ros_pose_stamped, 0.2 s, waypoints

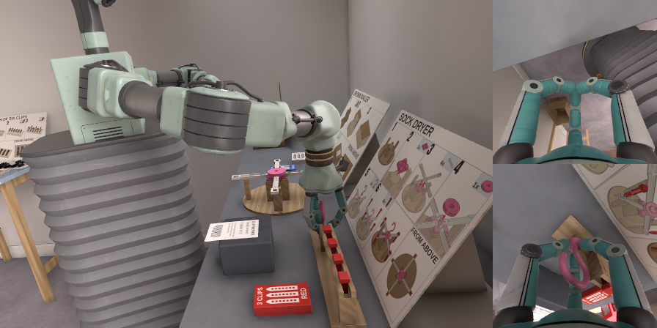R 458 -396 48, -1 0 -100, -11 -99 0, 19, tips 0 -18 146, 16 9 145, -15 9 146. L 347 179 108, 0 0 -100, -16 -99 0, 0, tips 0 8 133, 7 -4 133, -7 -3 134. Base. Camera 138 -1005 431, 24 92 -31, 95 -29 -12
right_pose: {position: {x: 0.4579, y: -0.3959, z: 0.0478}, orientation: {x: -0.999, y: 0.055, z: 0.003, w: 0.002}}
right_gripper: {position: 0.0193}
right_thumb: {thumb_x: 0.0000, thumb_y: -0.0178, thumb_z: 0.1456}
right_index: {index_x: 0.0156, index_y: 0.0087, index_z: 0.1455}
right_middle: {middle_x: -0.0150, middle_y: 0.0086, middle_z: 0.1457}
left_pose: {position: {x: 0.3466, y: 0.1792, z: 0.1084}, orientation: {x: 0.997, y: -0.079, z: 0.001, w: 0.002}}
left_gripper: {position: 0.0000}
left_thumb: {thumb_x: 0.0000, thumb_y: 0.0079, thumb_z: 0.1327}
left_index: {index_x: 0.0066, index_y: -0.0035, index_z: 0.1335}
left_middle: {middle_x: -0.0067, middle_y: -0.0032, middle_z: 0.1335}
base: {forward: 0.0000, left: 0.0000, turn_left: 0.000}

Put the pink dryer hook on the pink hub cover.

right_pose: {position: {x: 0.4581, y: -0.3961, z: 0.0481}, orientation: {x: -0.999, y: 0.055, z: 0.003, w: 0.002}}
right_gripper: {position: 0.0093}
right_thumb: {thumb_x: 0.0000, thumb_y: -0.0144, thumb_z: 0.1449}
right_index: {index_x: 0.0120, index_y: 0.0071, index_z: 0.1448}
right_middle: {middle_x: -0.0113, middle_y: 0.0065, middle_z: 0.1451}
left_pose: {position: {x: 0.3465, y: 0.1791, z: 0.1085}, orientation: {x: 0.997, y: -0.080, z: 0.001, w: 0.002}}
left_gripper: {position: 0.0004}
left_thumb: {thumb_x: 0.0000, thumb_y: 0.0050, thumb_z: 0.1310}
left_index: {index_x: 0.0020, index_y: -0.0008, index_z: 0.1303}
left_middle: {middle_x: -0.0019, middle_y: -0.0017, middle_z: 0.1308}
base: {forward: 0.0000, left: 0.0001, turn_left: 0.000}
